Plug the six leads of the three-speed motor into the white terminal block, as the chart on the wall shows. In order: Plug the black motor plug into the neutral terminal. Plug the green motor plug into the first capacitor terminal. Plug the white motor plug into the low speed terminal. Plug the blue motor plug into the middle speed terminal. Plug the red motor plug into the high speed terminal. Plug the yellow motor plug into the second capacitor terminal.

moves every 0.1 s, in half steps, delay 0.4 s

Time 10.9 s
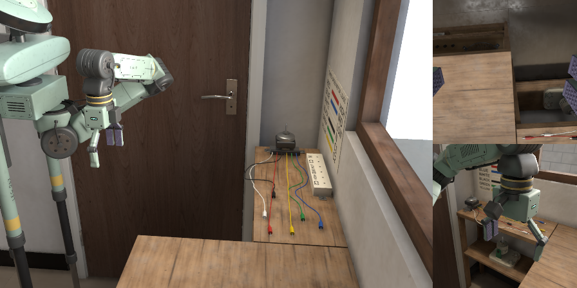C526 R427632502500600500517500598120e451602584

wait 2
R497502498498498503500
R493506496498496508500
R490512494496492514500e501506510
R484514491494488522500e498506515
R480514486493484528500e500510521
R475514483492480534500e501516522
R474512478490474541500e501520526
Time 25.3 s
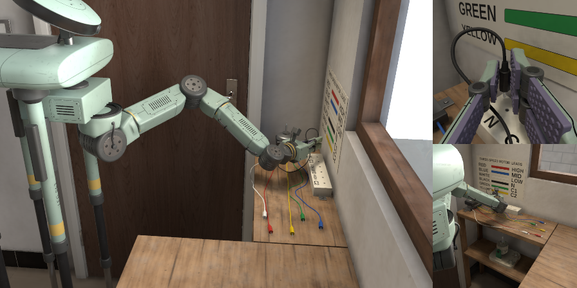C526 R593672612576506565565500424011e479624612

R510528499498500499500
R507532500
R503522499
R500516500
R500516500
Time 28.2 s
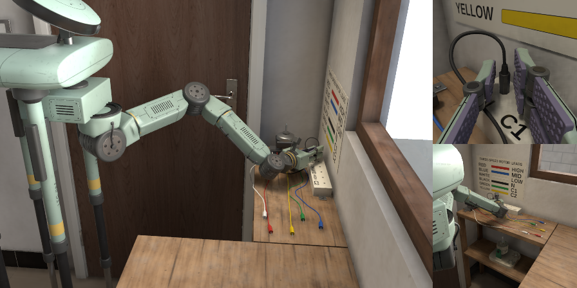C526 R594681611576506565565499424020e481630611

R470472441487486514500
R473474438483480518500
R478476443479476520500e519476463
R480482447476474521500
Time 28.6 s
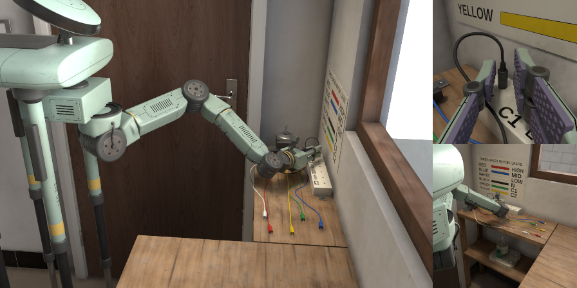C526 R591678607575509566566498425020e480628611

R484484449475474523500
R484488452475474520500
R484488452473476519500
R485490454474476517500
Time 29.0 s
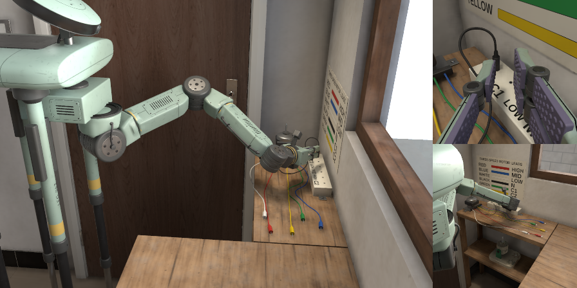C526 R586673595563526573576498435020e483623606

R486490453472476516500
R487494451470476515500
R485494450471478513500
R484494444470480512500
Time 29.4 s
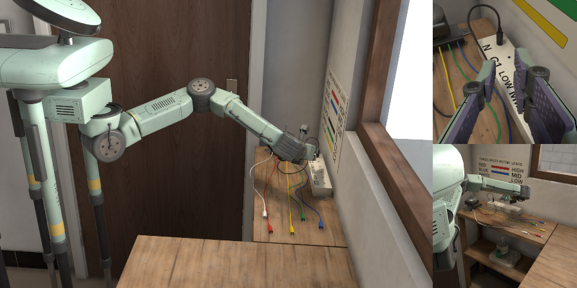C526 R582671585545548575586499449020e488623598

R482494439468482511500e516504465
R482496436465484512500e512496468
R483498434465486512500e506484469
R484500433463488511500e505488475
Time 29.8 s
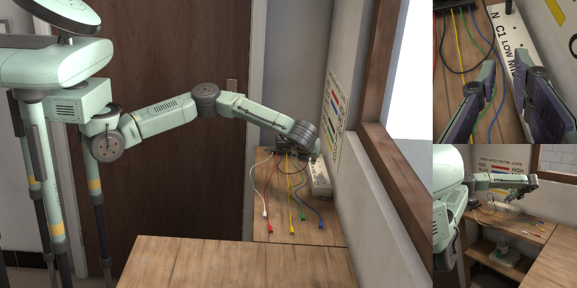C526 R579669575527566570593499464020e492625591

R483504437464488509500e505502484
R483506437463488508500e505512491
R484510440463488508500
R485512438461490507500
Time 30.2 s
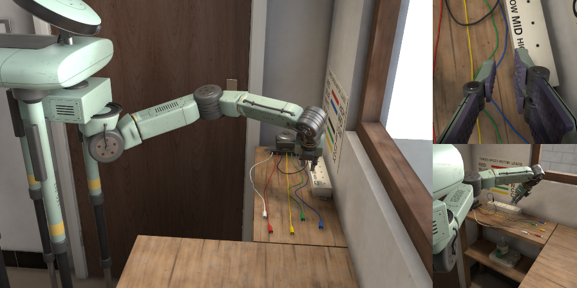C526 R576668562514583554597500475020e495624584

R484518435462490506500
R482524432462490506500
R481534429465492505500e502536513
R481548433467494504500e503540515
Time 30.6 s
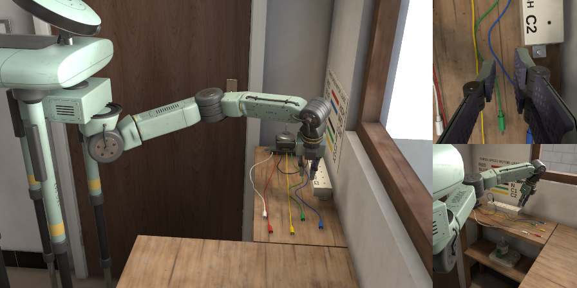C526 R573670549505595531599500483020e496625581

R485556447473496503500
R491556464483498502500
R496538484493500500500
R497518494497500501500
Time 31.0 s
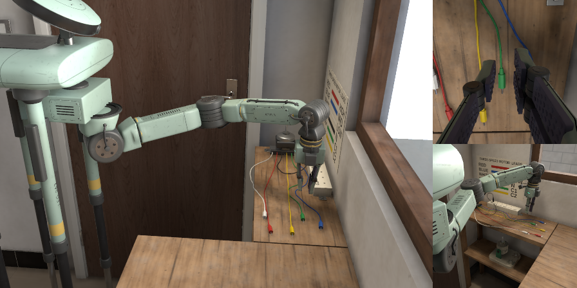C526 R569676535501600506599500489020e497632583

hold
hold
hold
R502522501
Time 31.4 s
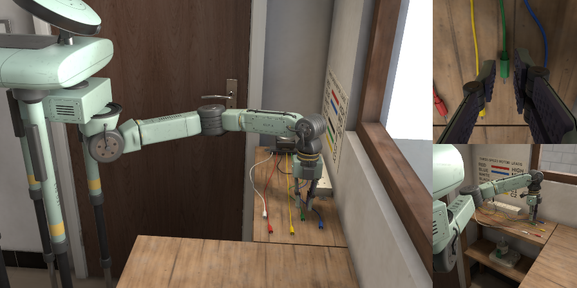C526 R567685528500600495600500491020e497640585

R502540501
R500542500
R500528500500498500500
R500512500
hold
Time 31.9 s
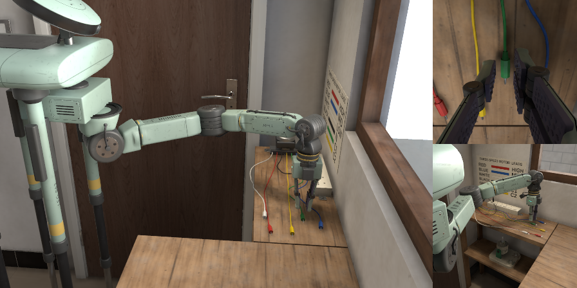C526 R567686528500600495600500491020e497641586

hold
R500500500500500500480
hold
hold
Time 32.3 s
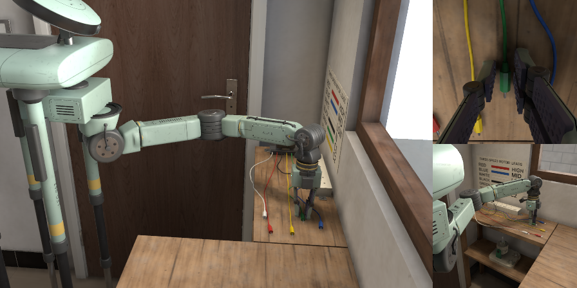C526 R567693528500600495600500492020e497645586

hold
hold
hold
R502496501
R503476506503500499500e503478495
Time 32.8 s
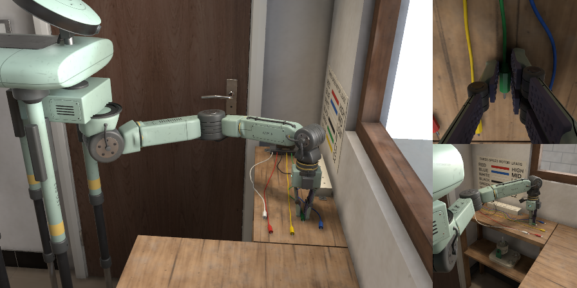C526 R567693528500600495600500492012e497645586

R505452515510500499500e501462491
R511436532522500499500e504448477
R517438547533500496500e503442471
R523446555538498494500
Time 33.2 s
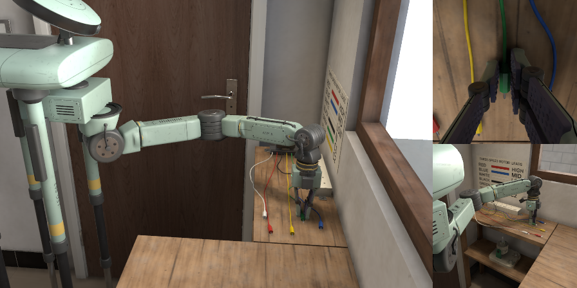C526 R568693528500600495600500492012e497644586

R522458557540496491500
R522468554541494489500
R522476554542494487500
R522478554540496486500
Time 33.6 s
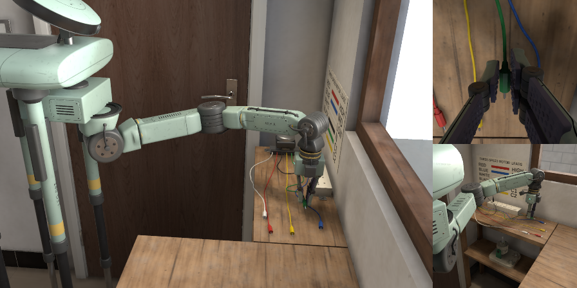C526 R570682534501600508600500492012e497635582

R519482555540498484500
R519482555536498482500
R521484559537500480500e494480506
R524484562534502481500
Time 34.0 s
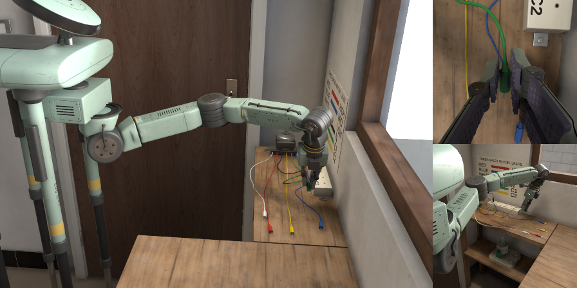C526 R574674546506593536600495495012e498628577

R525486568535504479500
R526488571534508478500
R525490568533514480500
R526492571532520484500e481482540
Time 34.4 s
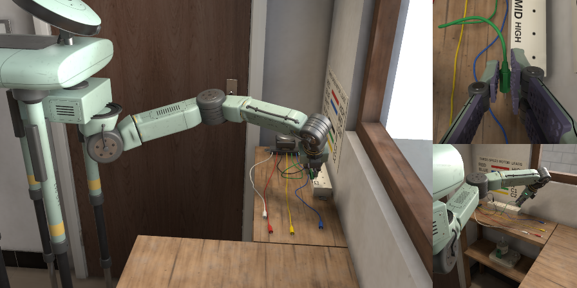C526 R578671557516579559599485493012e497625577

R525496565532522489500
R523498564533526491500
R520502560531526495500
R520504558530528497500
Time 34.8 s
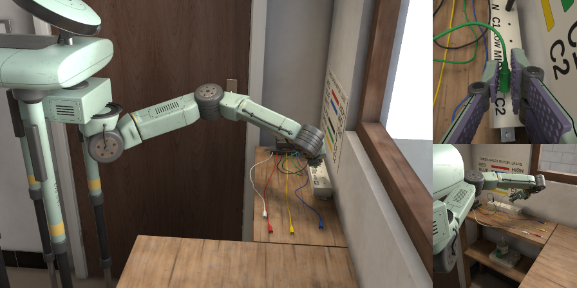C526 R583668572530559575595473483012e495622582

R520506553530528497500e478502545
R518510552532528498500e478514550
R516516548531528499500e480516546
R514522543531526499500e480524546
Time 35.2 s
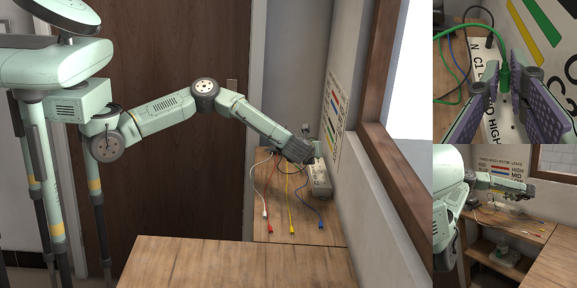C526 R588668585547539579588474461012e491620590

R513526538531526499500e482528543
R509534528529524498500
R506530517524520498500
R503520506514512499500
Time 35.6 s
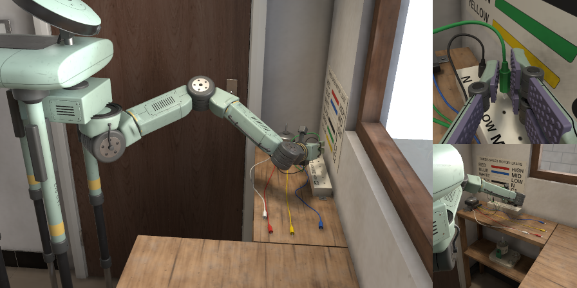C526 R592670595563521575578484440012e487621600

R501508503
hold
hold
R500504500
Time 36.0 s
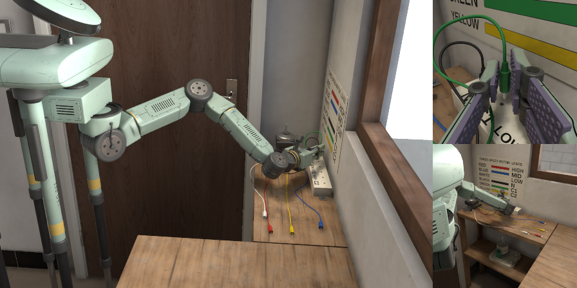C526 R594675601574507566567497426012e484626606

R498508499503498499500
R498512499
R498514499
R499520502
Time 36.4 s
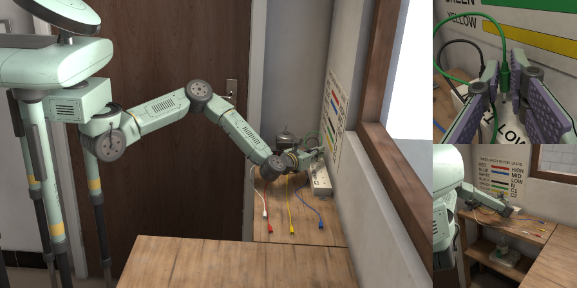C526 R594677602576505565565499424012e484627606

R500528500
R500536500
R500538500
R500536500
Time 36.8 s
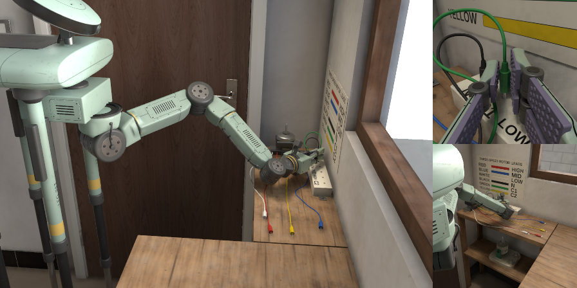C526 R593679602575504566566500425012e485628606

R500530500
R500518500
R500506500
R498498499
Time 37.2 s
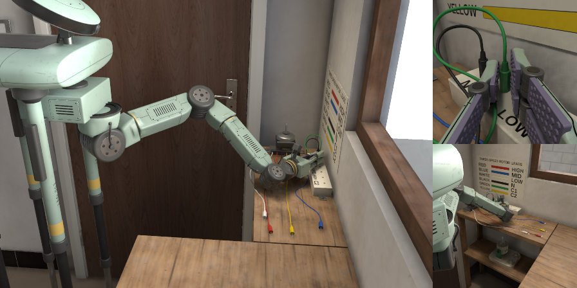C526 R593682602575501566566499425012e486632605

R498492499
hold
hold
R498492499501500498510
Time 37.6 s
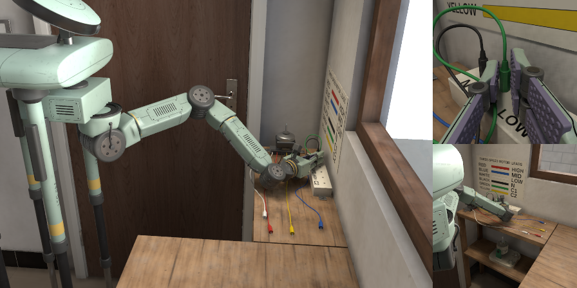C526 R593682602575503566566499425012e486632605

R498492499501500498508
hold
hold
R498500499
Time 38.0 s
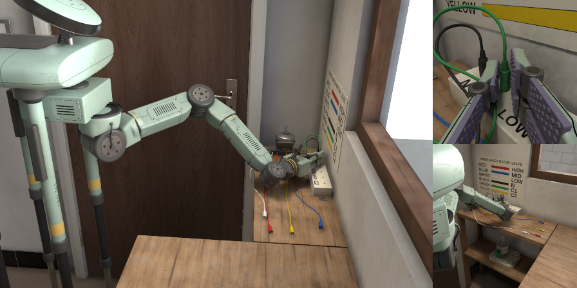C526 R594682602575505566566499425011e485631606

R489494491
R478488478498500503500e497478498
R466480464493498508500
R458472453490494513500
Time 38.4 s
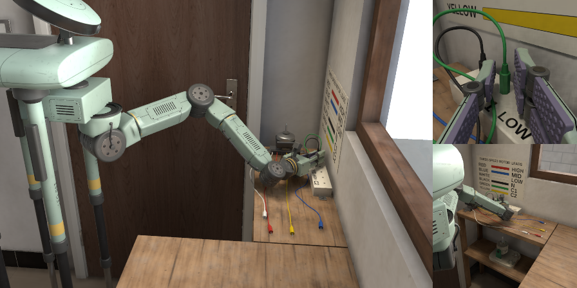C526 R593681602575504566566499425020e485630606

R454472448484490519500
R453474445477486524500
R457476450474482524500
R461480452473482526500
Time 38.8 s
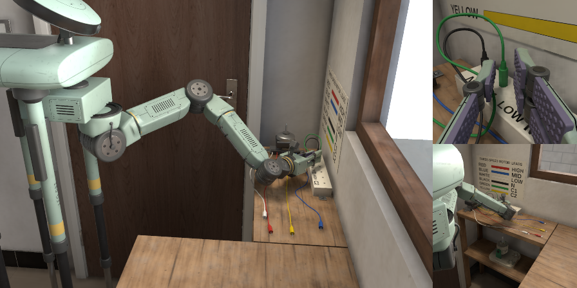C526 R588678596575508566566499425020e484626606

R466486455474482524500e508484479
R466486455473482523500
R466488455473482523500
R465490457471482522500
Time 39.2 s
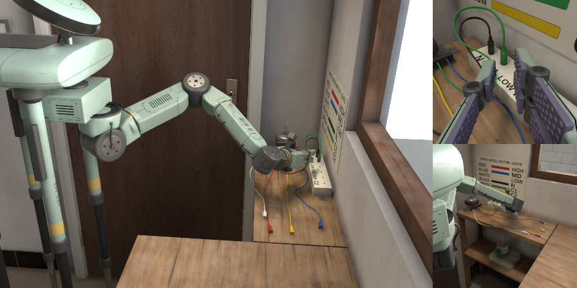C526 R579673586565530570573499432020e483620605

R465492457471482522500
R463492456470482520500
R464494451471482518500
R461496447469482517500e511504485
